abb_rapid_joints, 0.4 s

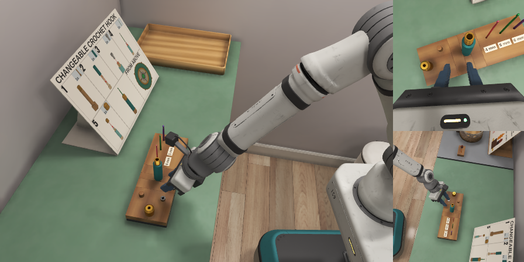R joints -2 30 114 -64 16 -94, 650 -32 876, 48 -22 -85, -42 -91 0, 35. Torso joints 443. Camera 620 448 1590, -5 -68 -73, -100 1 5
MoveAbsJ [-2.2,30.1,113.5,-63.7,15.7,-94.0], vmax, fine, tool0;
g_MoveTo 35.5;
Set_torso [443.0];

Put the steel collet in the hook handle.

MoveAbsJ [-5.5,34.1,110.2,-63.9,17.6,-91.1], vmax, fine, tool0;
